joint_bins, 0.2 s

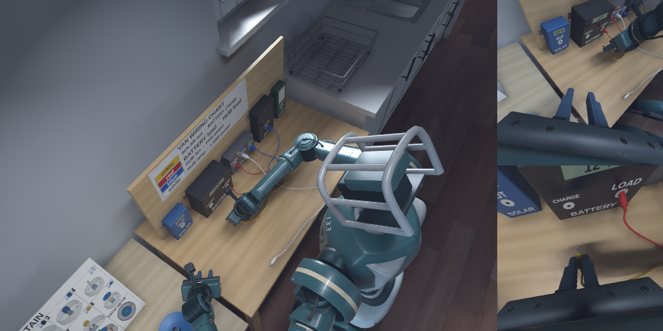R joints 74 4 -94 85 -130 80 83, 496 57 87, 42 0 -91, 3 -100 2, 12. L joints 82 98 -90 124 -72 45 -34, 394 323 217, 45 -50 -74, -76 -66 -1, 25. Torso joints 451. Base. Camera 8 483 1314, 39 -44 -81, -81 -58 -7

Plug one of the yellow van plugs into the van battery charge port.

124 123 127 106 127 115 116 0 128 128 128 128 128 128 128 57 128 128 128 128
